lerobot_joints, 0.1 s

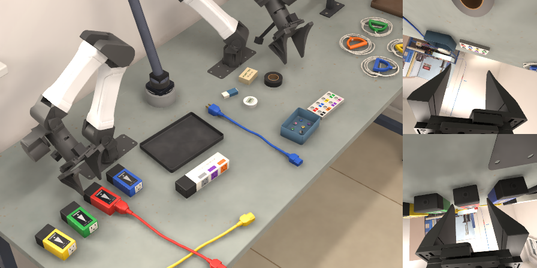R joints -96 -22 146 68 45 -106, 136 -434 42, 72 7 -69, -9 100 1, 68. L joints -28 -46 148 32 55 -20, 287 324 112, 79 -23 -57, 19 97 -13, 75. Camera 1185 -1160 1387, -48 55 -68, 76 65 -2
{"right_j1.pos": -96.5, "right_j2.pos": -21.6, "right_j3.pos": 145.5, "right_j4.pos": 68.4, "right_j5.pos": 44.9, "right_j6.pos": -106.2, "right_grip.pos": 91, "left_j1.pos": -28.2, "left_j2.pos": -46.4, "left_j3.pos": 148.2, "left_j4.pos": 32.2, "left_j5.pos": 54.8, "left_j6.pos": -19.9, "left_grip.pos": 100}

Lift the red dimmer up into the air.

{"right_j1.pos": -94.8, "right_j2.pos": -21.4, "right_j3.pos": 147.9, "right_j4.pos": 63.8, "right_j5.pos": 44.7, "right_j6.pos": -103.9, "right_grip.pos": 86, "left_j1.pos": -28.2, "left_j2.pos": -46.4, "left_j3.pos": 148.2, "left_j4.pos": 32.2, "left_j5.pos": 54.8, "left_j6.pos": -19.9, "left_grip.pos": 100}
